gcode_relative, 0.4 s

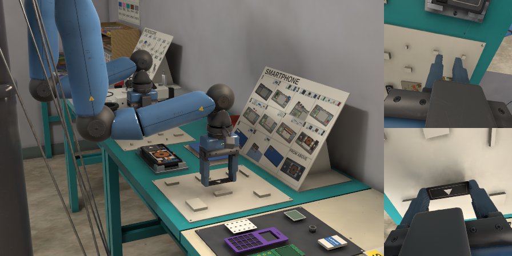R 410 -290 41, 0 -1 -100, 100 0 0, 72. L 350 159 68, 0 0 -100, -100 0 0, 20. Base. Camera -170 -1396 585, 39 87 -31, 91 -41 0

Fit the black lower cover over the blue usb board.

T1 G91 G1 X-23.2 Y86.8 Z12.0 A0.0 B0.0 C0.0 S69.8
